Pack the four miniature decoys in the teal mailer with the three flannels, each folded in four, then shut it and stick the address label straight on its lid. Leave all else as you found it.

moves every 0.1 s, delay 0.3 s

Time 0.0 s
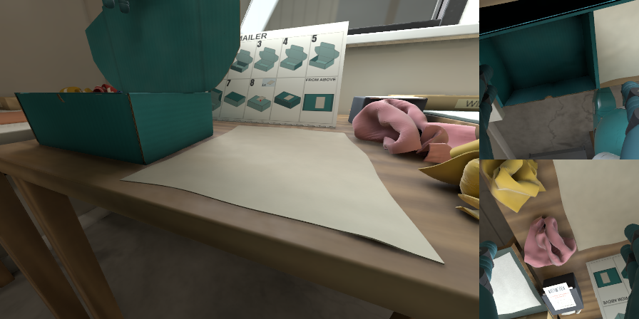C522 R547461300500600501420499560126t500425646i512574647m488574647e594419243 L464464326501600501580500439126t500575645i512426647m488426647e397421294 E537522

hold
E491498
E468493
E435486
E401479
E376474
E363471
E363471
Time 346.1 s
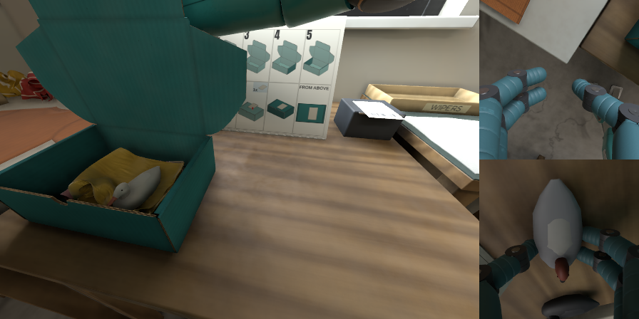C538 R462554345484599504451495413038t500471645i512529647m488524646e532485301 L396525265489598515595506530026t500522646i512479647m488479647e367439196 E488538

R502492499
R502491499
R502491500t500521494i500481495
R502493500
hold
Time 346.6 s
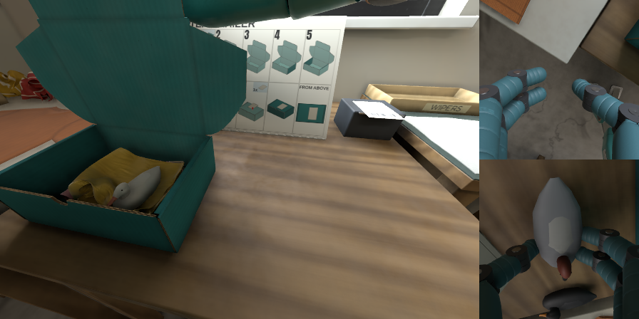C538 R463550345484599504451496413037t500472645i512528647m488523646e534483302 L396525265489598515595506530026t500522646i512479647m488479647e367439196 E488538

hold
hold
R507499498
R516498497e521498507
R525498496
R530498495t500520493i500480494
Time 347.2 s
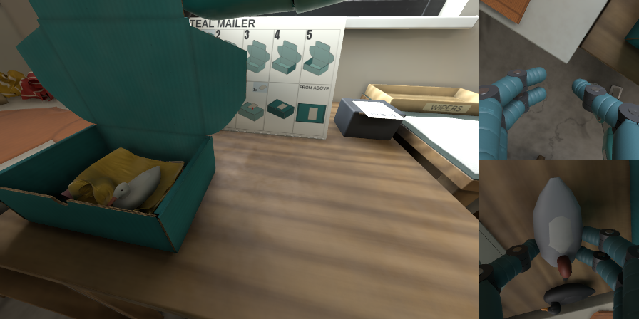C538 R463548345484599504451496413037t500473645i512529647m488524646e535482303 L396525265489598515595506530026t500522646i512479647m488479647e367439196 E488538

R533498494
R533497494
R533498493499501499500
R532499493499502500500
R532499493500503500500
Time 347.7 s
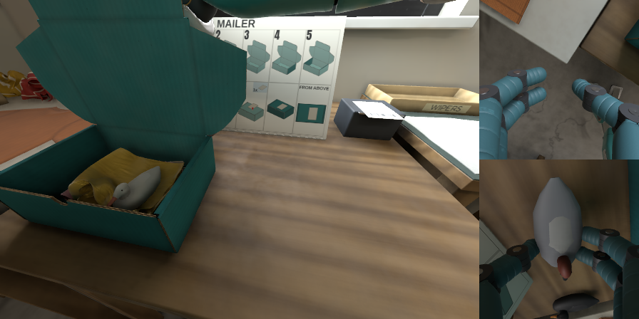C538 R476547343484599504451496413037t500473645i512529647m488524646e552483306 L396525265489598515595506530026t500522646i512479647m488479647e367439196 E488538

R532499493500504500500
R532499492500504500500
R532500492499504500500
R532500492499505500500e533495493
R532500492500505500500
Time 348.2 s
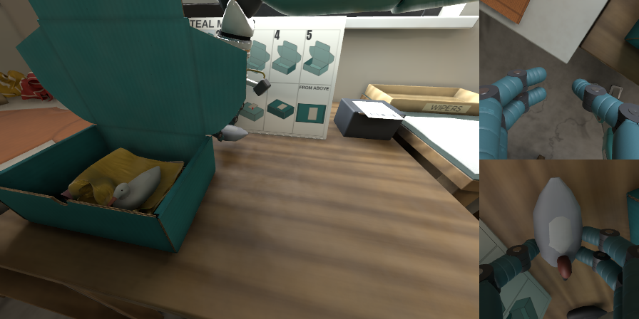C538 R494546339484599505447496415037t500473645i512529647m488524646e571483306 L396525265489598515595506530026t500522646i512479647m488479647e367439196 E488538

R532500492500506501500
R532501491499506501500
R531500490500505500500
R530500488500506500500
R528501483500507500500
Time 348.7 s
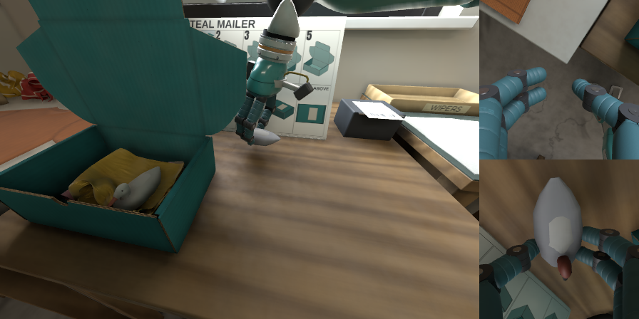C538 R511546334484598507439495421037t500473645i512529647m488524646e589482301 L396525265489598515595506530026t500522646i512479647m488479647e367439196 E488538

R523500479500508501500
R515500473500509501500
R508500469500509501500
R502500468500509501500
R498500468500509501500
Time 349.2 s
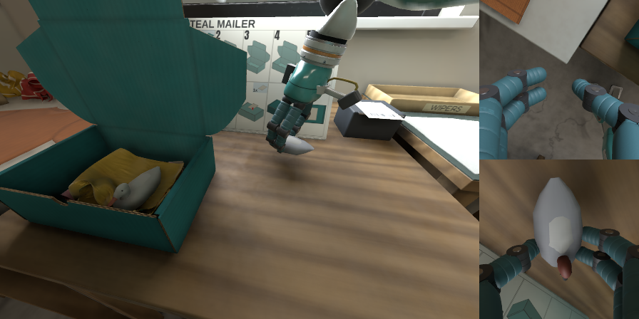C538 R526546326484598509430495429037t500473645i512529647m488524646e605480294 L396525265489598515595506530026t500522646i512479647m488479647e367439196 E488538

R495500467500509501500
R493500468500508501500
R488500470500508501500
R482500473500508501500
R476499480500507501500
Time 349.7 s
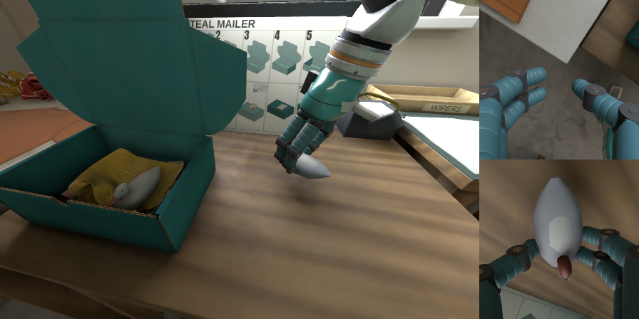C538 R527546309483598513419494441037t500473645i512529647m488524646e610481290 L396525265489598515595506530026t500522646i512479647m488479647e367439196 E488538

R472499487500506501500
R471499492500505501500
R474499494500504500500
R480499495500503500500
R487499496
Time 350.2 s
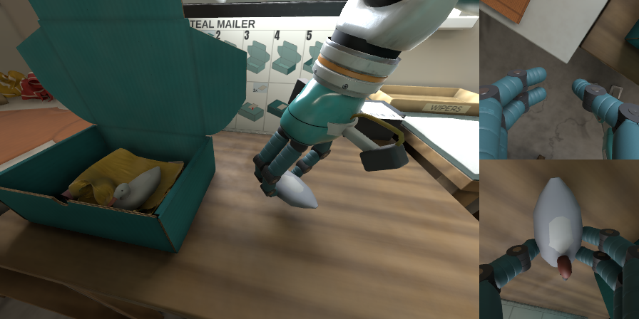C538 R516546297483597516412492453037t500473645i512529647m488524646e601489293 L396525265489598515595506530026t500522646i512479647m488479647e367439196 E488538

R494499498501501501500
R498500499
hold
hold
R498494500
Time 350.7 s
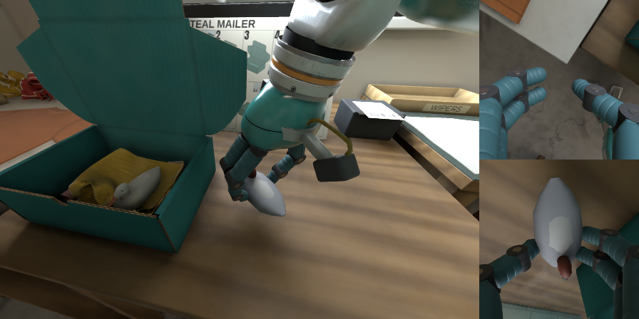C538 R507545295483597517410492457037t500473645i512529647m488524646e591493297 L396525265489598515595506530026t500522646i512479647m488479647e367439196 E488538

R496487500
R494480499
R492477499e488486510
R490476499
R488477500
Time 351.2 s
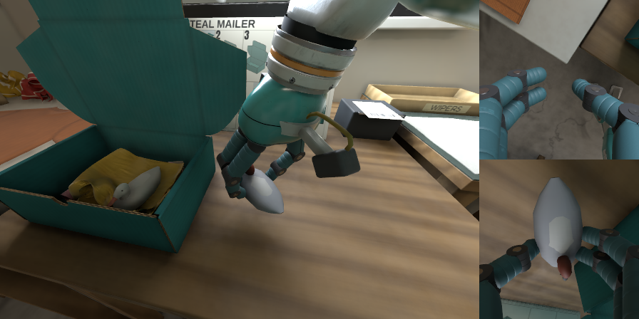C538 R506543295483597517410491458037t500473645i512529647m488524646e589492298 L396525265489598515595506530026t500522646i512479647m488479647e367439196 E488538

R484482501
R479487503
R475492505
R474495506
R474498507
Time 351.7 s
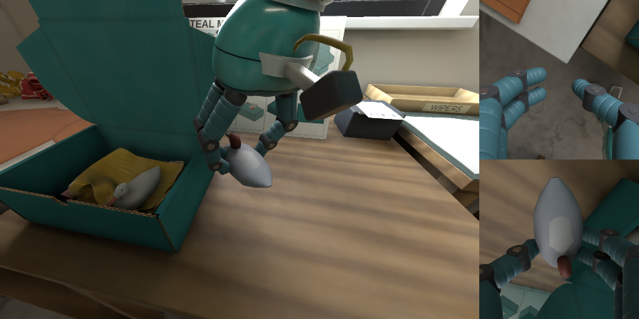C538 R500531294483597517410491458037t500473645i512529647m488524646e582486303 L396525265489598515595506530026t500522646i512479647m488479647e367439196 E488538

R474498507
R475499508
R475500509
R475502510
R476502512
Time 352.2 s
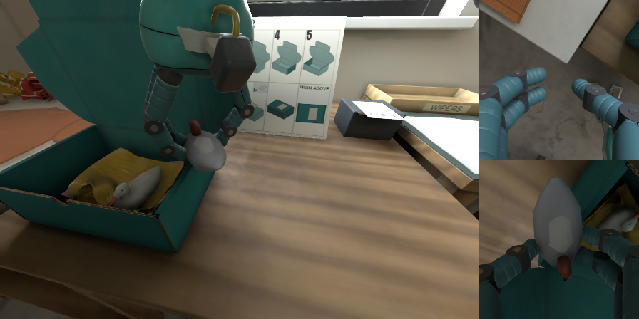C538 R487528298483597517410491458037t500473645i512529647m488524646e568485306 L396525265489598515595506530026t500522646i512479647m488479647e367439196 E488538

R477504513
R479508512
R484514509
R491521507i500479493m500487496
R496523504
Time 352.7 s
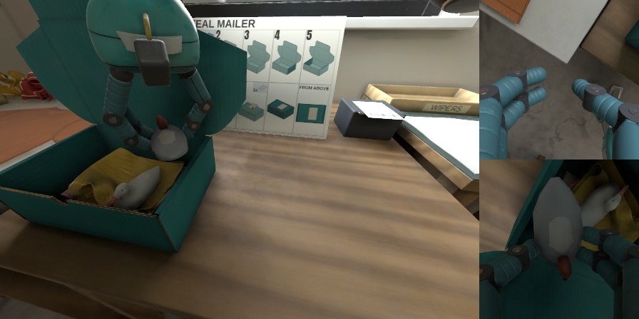C538 R473529304483597517410491458037t500473645i512529647m488524646e556484306 L396525265489598515595506530026t500522646i512479647m488479647e367439196 E488538

R498521503
R499516502
R500511501
R500505500
hold
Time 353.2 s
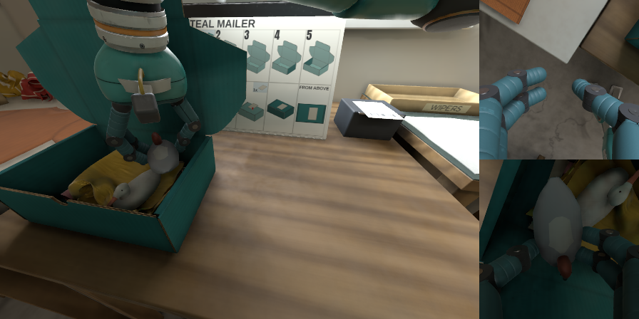C538 R469539307483597517410491458037t500473645i512529647m488524646e553489304 L396525265489598515595506530026t500522646i512479647m488479647e367439196 E488538

hold
R500502501
R500503501
R500505500
R500506500
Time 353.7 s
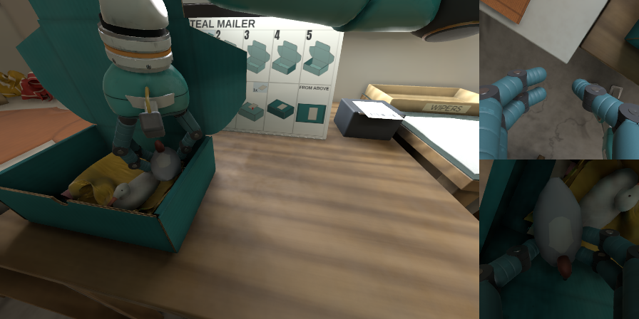C538 R468542307483597517410491458037t500473645i512529647m488524646e553490304 L396525265489598515595506530026t500522646i512479647m488479647e367439196 E488538

R500506500
R499505500
R499503500
R500502500t500522493i500481495m500485495
hold
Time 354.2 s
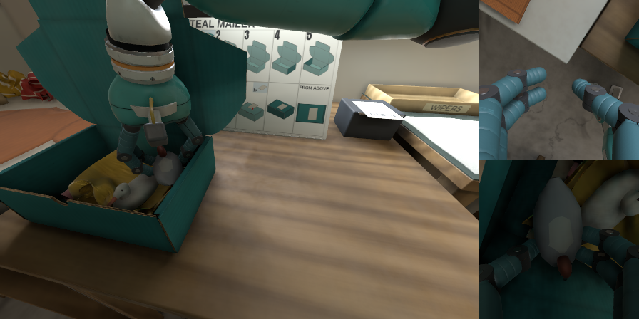C538 R468545308483597517410491458037t500473645i512529647m488524646e553492303 L396525265489598515595506530026t500522646i512479647m488479647e367439196 E488538

hold
R500500500
hold
Rt500521493
Rt500515495i500486496m500490497
Rt500503499i500496499m500501500
Rt500494500i500503499m500508500
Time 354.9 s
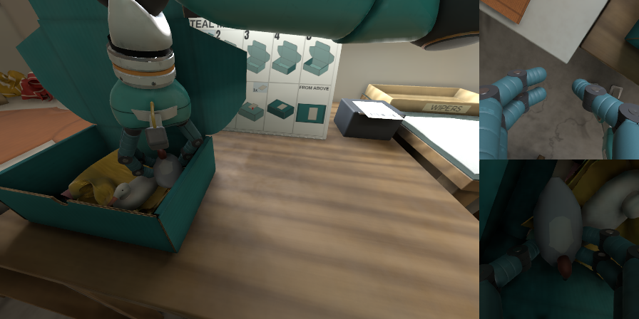C538 R468546308483597517410491458037t500473645i512529647m488524646e553492303 L396525265489598515595506530026t500522646i512479647m488479647e367439196 E488538

Rt500493501i500504500m500510501
Rt500493501i500504500m500509501
Rt500497500i500503500m500504500
hold
hold
hold
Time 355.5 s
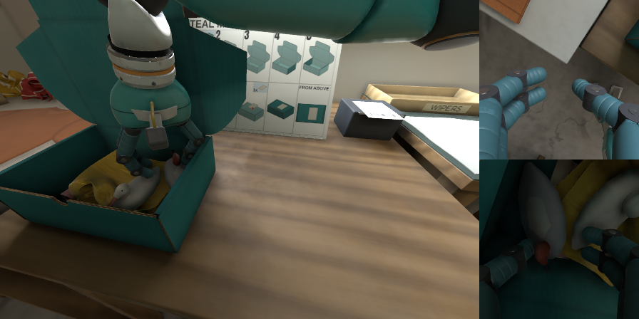C538 R468546308483597517410491458049t500466646i512532647m488532647e553492303 L396525265489598515595506530026t500522646i512479647m488479647e367439196 E488538

R500492500 L495500501500499499500t500505500i500495500m500495500
R500484499 L488500503499498499500t500514500i500486500m500486500
R500474499 L482499505498496499500t500515500i500485500m500485500
R501470499 L478499507498495498500i500488500
R505468496499501499500 L476499508498495498500
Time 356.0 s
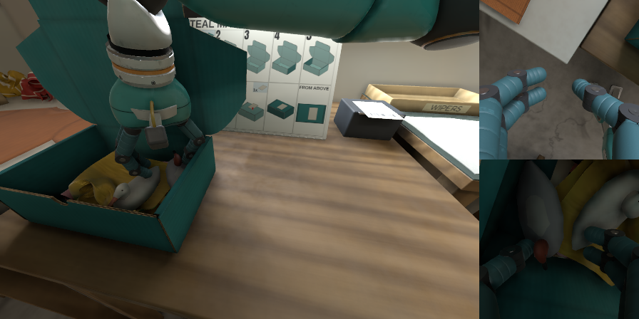C538 R468545308483597517410491458051t500466645i512533646m488533647e553492303 L395525265490598515595505530027t500523646i512478647m488478647e367439196 E488538

R511472492499502498500 L476499507497495498500
R518478488499504498500 L477499507497495498500t500501500
R524486485498505497500 L476499508498496498500
R528491483498505497500 L476499508498496498500
R529493485497505497500e518489504 L476499507498495498500
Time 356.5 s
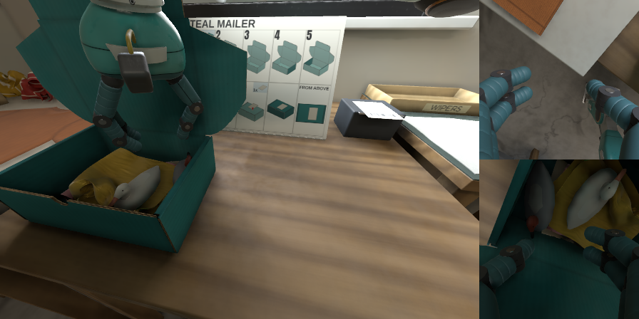C538 R471530306484597517409492459051t500466645i512533646m488533647e553485306 L384525268492599510592503538056t500537646i512464647m488464647e367439196 E488538

R530494487496505497500e522482505 L477499507498495498500
R532495490496505496500e523486502 L477499508498495498500
R533497493495504496500 L476499508497495498500
R533499495495503496500 L476500507497495498500
R533499495495503496500e528494498 L478500506498496498500
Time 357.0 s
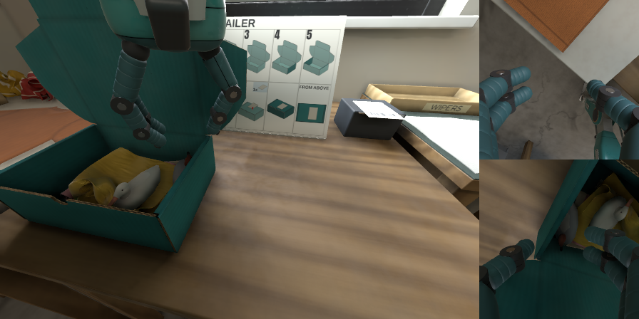C538 R485524297490599514405494468051t500466645i512533646m488533647e562479308 L371524272496600506589501546057t500538646i512463647m488464647e367439199 E488538

R532498495495503497500e529484498 L481499506499496499500
R530498495495503497500e528485497 L486499504499497499500
R527499496495502497500e524492496 L490500503499498499500
R521500497496502498500 L494500502499499500500
R514500499498501498500
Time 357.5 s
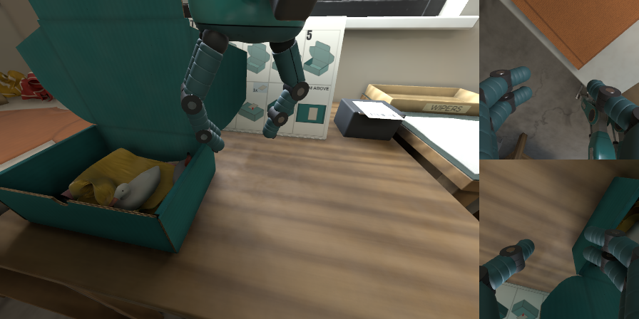C538 R503523294496600506403498474051t500466645i512533646m488533647e577475306 L359524276499600501585500553057t500538646i512463647m488464647e366441205 E488538

R506499499 L500499500
hold
R500500500
hold
hold
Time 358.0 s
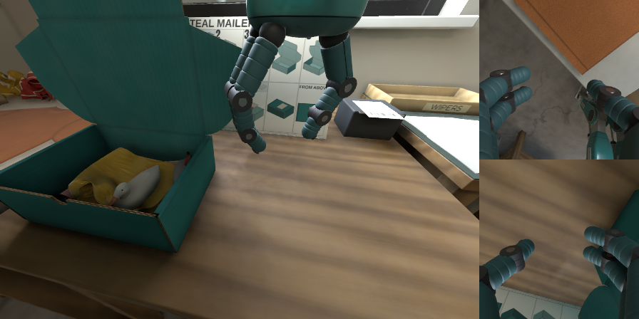C538 R513522292500600500403500477051t500466645i512533646m488533647e586472305 L356524277500600500584500555057t500538646i512463647m488464647e366441207 E488538

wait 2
B500501498
R499500501 B500502496
R499500501500499500500 B500503495
R499500501500498500500 B500504493
R499500502500498500500 B500505491
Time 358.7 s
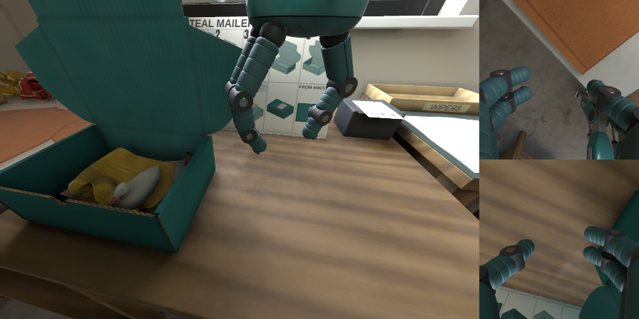C538 R513522292500600500403500477051t500466645i512533646m488533647e586472305 L356524277500600500584500555057t500538646i512463647m488464647e366441207 E488538

R499500502500498500500 B500506489
R498500502500498500500 B500507488
R498500502500497500500 B500507486
R498500503500497500500 B500508485
R498500503500496500500 B500509483
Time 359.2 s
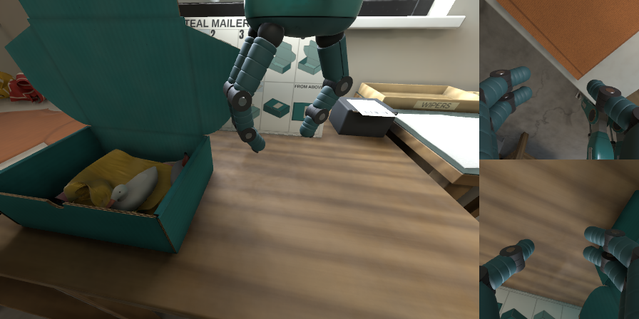C538 R512522293500600500403500474051t500466645i512533646m488533647e585472305 L356524278500600500584500554057t500538646i512463647m488464647e366441207 E488538

R498500503500496500500 B500510482
R497500503500496500500 B500511481
R497500503500496500500 B500511480
R497500503500496500500 B500511478
R498500504500496500500 B500512478
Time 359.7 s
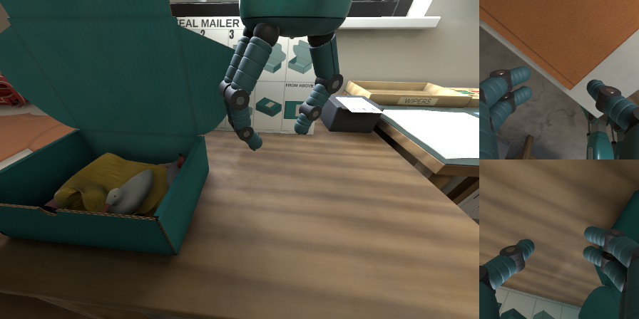C537 R512523296500600500405500468051t500466645i512533646m488533647e585473307 L357525278500600500584500555057t500538646i512463647m488464647e367442207 E488538

R498500504500495500500 B500513477
R497500503500495500500 B500513476
R496500503500495500500 B500513476
R497500504500495500500 B500513476
R497500504500495500500 B501513476
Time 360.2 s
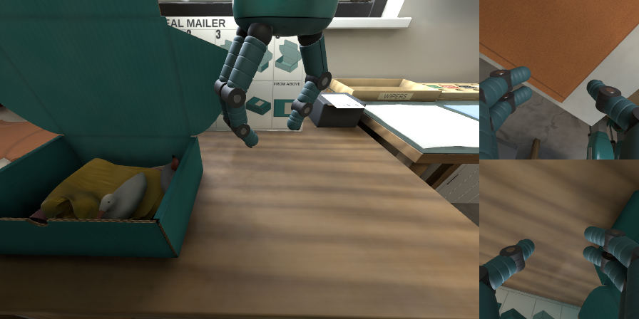C538 R509522296500600500408500460051t500466645i512533646m488533647e583472306 L356523278500600500584500554057t500538646i512463647m488464647e366440206 E488538

R497500503500495500500 B501513475
R496500503500495500500 B500513475
R496500503500496500500 B500513476
R497500503500496500500 B500513477
R497500503500495500500 B500513477
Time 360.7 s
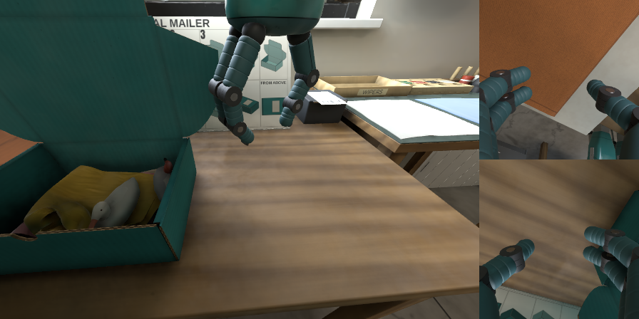C538 R507522301500600500413500451051t500466645i512533646m488533647e581472309 L356523279500600500584500555057t500538646i512463647m488464647e366440208 E488538

R497500503500495500500 B500513477
R496500503500496500500 B500512478
R497500503500496500500 B500511479
R497500503500496501500 B500510480
R497500502500496501500 B500510481
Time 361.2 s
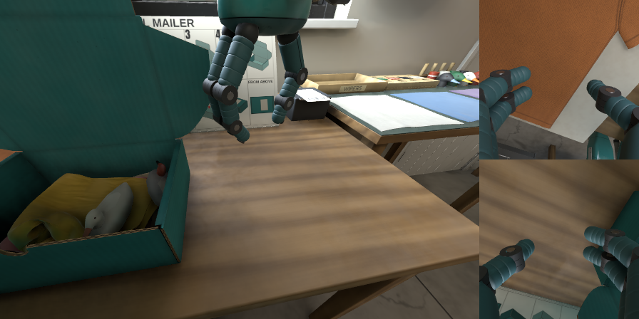C538 R505523300500600500417500444051t500466645i512533646m488533647e579473307 L355524278500600500584500554057t500538646i512463647m488464647e365441206 E488538

R497500502500496500500 B500510483
R497500502500497499500 B500509484
R498500501500497500500 B500508485
R499500501 B500507487
R499500502500498500500 B500506489
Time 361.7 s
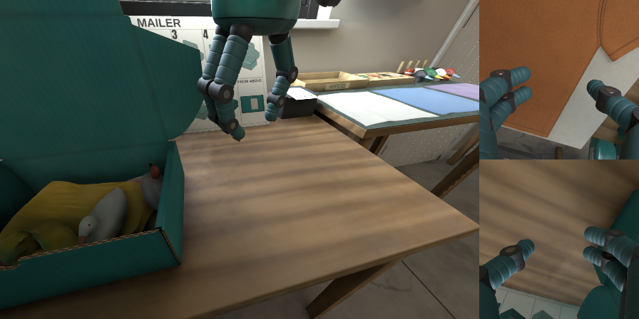C538 R505520303500600500422500438051t500466645i512533646m488533647e579470310 L357522278500600500583500555057t500538646i512463647m488464647e367439208 E488538

R498500501500498500500 B500505490
R499500501500498500500 B500504492
R499500501 B500504494
B500503495
hold
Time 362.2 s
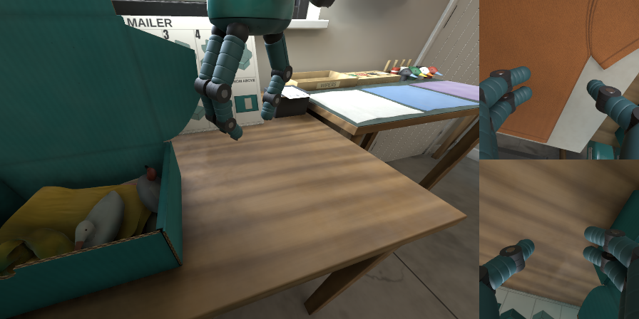C538 R506524305500600500424500435051t500466645i512533646m488533647e580474311 L359525281500600500584500555057t500538646i512463647m488464647e368442210 E488538

R500500500500499500500
B500500499
R500500500 B500501497
R499500500500499500500 B500503496
R498500501 B500504495
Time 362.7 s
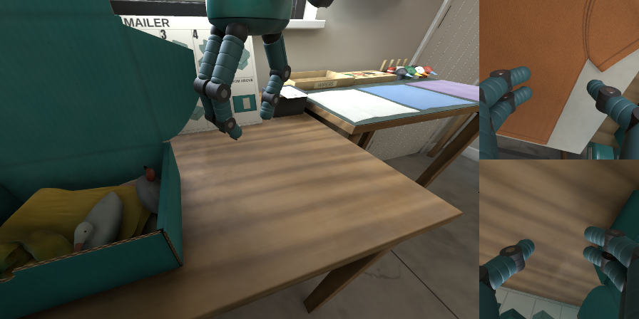C538 R506524306500600500425500434051t500466645i512533646m488533647e580474311 L359525280500600500584500555057t500538646i512463647m488464647e368442210 E488538

R498500501500499500500 B500504493
R499500501500498500500 B500504491
R499500501500498500500 B500505490
R498500501500498500500 B500506489
R497500501500497500500 B500507488
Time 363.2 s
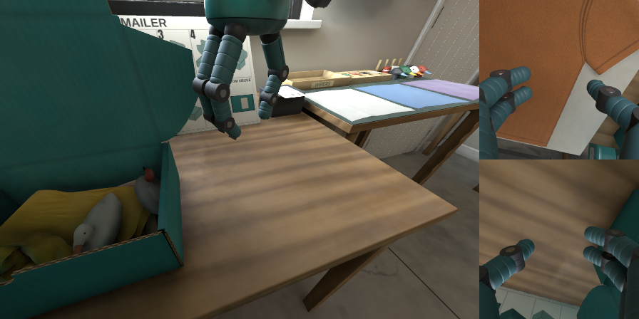C538 R505524306500600500426500433051t500466645i512533646m488533647e579474311 L359525281500600500584500555057t500538646i512463647m488464647e369442210 E488538

R497500501500497500500 B500507487
R497500501500497500500 B500508486
R498500501500497500500 B500508485
R497500502500497500500 B500509484
R497500502500497500500 B500509483
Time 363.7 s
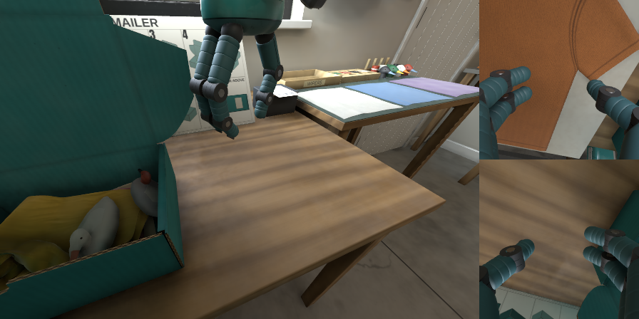C538 R504524306500600500429500429051t500466645i512533646m488533647e578473311 L359525281500600500584500554057t500538646i512463647m488464647e368442210 E488538

R497500502500497500500 B500509482
R497500501500496500500 B500509482
R497500501500496500500 B500510483
R496500501500496500500 B500510483
R496500501500496500500 B500510482
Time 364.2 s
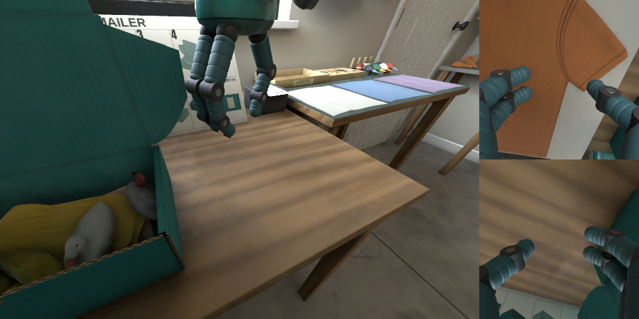C538 R501523305500600500433500425051t500466645i512533646m488533647e575473309 L356524280500600500584500554057t500538646i512463647m488464647e366442209 E488538

R497500501500497500500 B500509482
R498500502500497500500 B500509482
R497500502500497500500 B500509483
R497500501500497500500 B500509484
R497500500500497500500 B500509485
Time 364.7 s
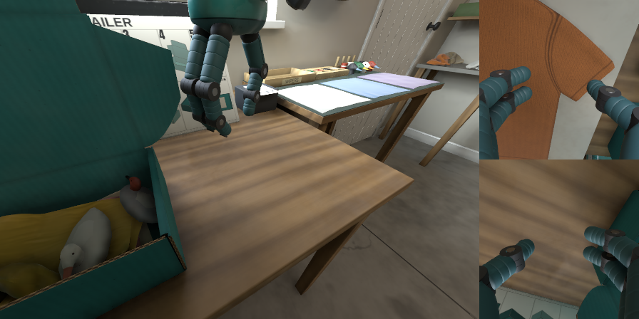C538 R499521305500600500439500421051t500466645i512533646m488533647e573470308 L357522279500600500584500554057t500538646i512463647m488464647e366439207 E488538

R497500501500497500500 B500508485
R497500501500497500500 B500508486
R498500501500497500500 B500507487
R498500500 B500506489
R498500500500498500500 B500505490
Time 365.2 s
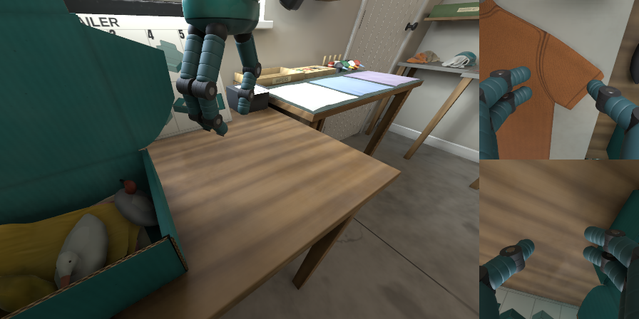C538 R496524305500600500443500418051t500466645i512533646m488533647e571473308 L356525278500600500584500554057t500538646i512463647m488464647e365442207 E488538

R499500501500498500500 B500505491
R499500501 B500504492
R499500500500499500500 B500503494
R499500500 B500503495
R500500500500499500500
